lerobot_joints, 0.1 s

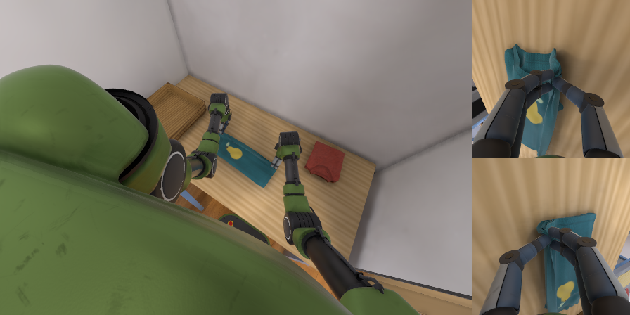R joints -32 22 75 -10 -81 -146, 506 55 47, -37 1 -93, -93 2 37, 0, tips 0 -10 145, 12 3 146, -12 3 147. L joints 25 21 77 8 -81 154, 532 436 47, -37 1 -93, 93 -2 -37, 0, tips 0 11 145, 12 -4 147, -12 -4 146. Torso joints 671. Base. Camera 88 37 857, 38 25 -89, 55 -84 0
{"right_j1.pos": -31.9, "right_j2.pos": 21.8, "right_j3.pos": 75.1, "right_j4.pos": -10.0, "right_j5.pos": -81.4, "right_j6.pos": -146.5, "right_grip.pos": 0, "right_thumb_x.pos": 0.0, "right_thumb_y.pos": -9.8, "right_thumb_z.pos": 144.6, "right_index_x.pos": 11.5, "right_index_y.pos": 3.1, "right_index_z.pos": 146.2, "right_middle_x.pos": -11.5, "right_middle_y.pos": 3.2, "right_middle_z.pos": 146.5, "left_j1.pos": 24.7, "left_j2.pos": 20.7, "left_j3.pos": 76.8, "left_j4.pos": 8.2, "left_j5.pos": -80.9, "left_j6.pos": 153.8, "left_grip.pos": 0, "left_thumb_x.pos": 0.0, "left_thumb_y.pos": 10.7, "left_thumb_z.pos": 144.6, "left_index_x.pos": 11.5, "left_index_y.pos": -4.4, "left_index_z.pos": 146.6, "left_middle_x.pos": -11.5, "left_middle_y.pos": -4.1, "left_middle_z.pos": 146.1, "t1.pos": 671.2, "forward.pos": 0.0, "left.pos": 0.0, "turn_left.pos": 0.0}

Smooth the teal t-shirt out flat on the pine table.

{"right_j1.pos": -33.8, "right_j2.pos": 17.9, "right_j3.pos": 83.8, "right_j4.pos": -12.7, "right_j5.pos": -84.3, "right_j6.pos": -144.5, "right_grip.pos": 0, "right_thumb_x.pos": 0.0, "right_thumb_y.pos": 12.5, "right_thumb_z.pos": 132.7, "right_index_x.pos": 11.5, "right_index_y.pos": -14.1, "right_index_z.pos": 136.9, "right_middle_x.pos": -11.5, "right_middle_y.pos": -15.0, "right_middle_z.pos": 137.0, "left_j1.pos": 26.1, "left_j2.pos": 16.7, "left_j3.pos": 85.7, "left_j4.pos": 10.0, "left_j5.pos": -83.5, "left_j6.pos": 152.0, "left_grip.pos": 0, "left_thumb_x.pos": 0.0, "left_thumb_y.pos": -11.6, "left_thumb_z.pos": 132.9, "left_index_x.pos": 11.5, "left_index_y.pos": 14.5, "left_index_z.pos": 136.7, "left_middle_x.pos": -11.5, "left_middle_y.pos": 12.6, "left_middle_z.pos": 137.4, "t1.pos": 671.2, "forward.pos": 0.1, "left.pos": 0.0, "turn_left.pos": 0.0}
